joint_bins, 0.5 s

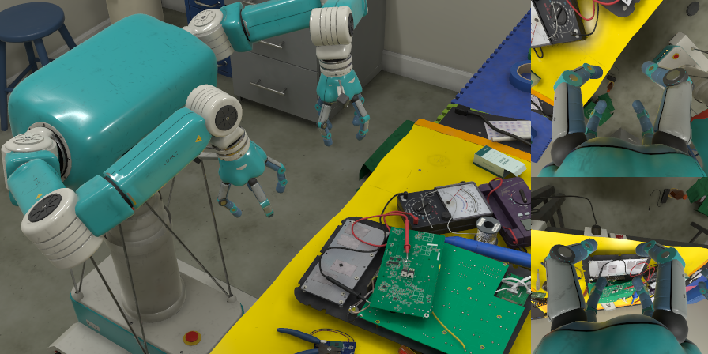R joints 106 56 -58 103 103 -91 17, 486 -109 156, 17 24 -96, 52 80 29, 70, tips 0 -46 123, 37 0 123, 0 37 123, -37 0 123. L joints 110 54 -63 95 -79 100 -30, 509 142 156, 15 -4 -99, -14 -99 2, 72, tips 0 47 124, 38 0 124, 0 -38 124, -38 0 124. Torso joints 199. Camera 1093 -870 1010, -47 61 -64, 82 57 -6

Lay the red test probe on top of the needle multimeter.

123 126 129 138 99 151 198 77 128 143 128 122 128 128 128 122 128 134 128 128 130 87 118 60 99 107 80 88 128 119 127 123 128 127 128 133 127 133 128 127 128
